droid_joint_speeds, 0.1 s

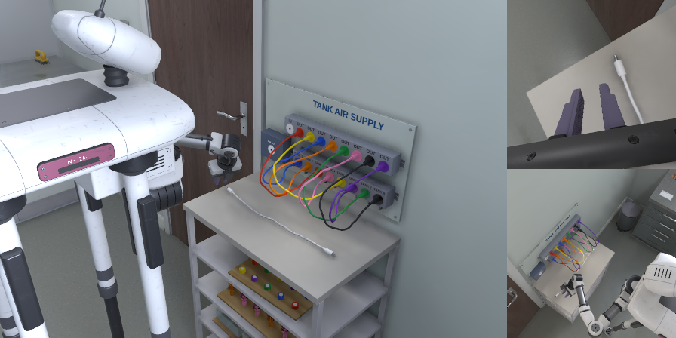R joints -85 94 98 127 -60 -94 -115, 633 254 88, 16 49 -85, 95 -30 1, 22. Torso joints 654. Base. Camera -256 -932 924, 59 66 -47, 75 -66 0

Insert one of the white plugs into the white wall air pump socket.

[0.25, -0.18, 0.11, -0.51, 0.06, 0.03, -0.07, 0.80, -0.001, 0.000, 0.000, 0.00]
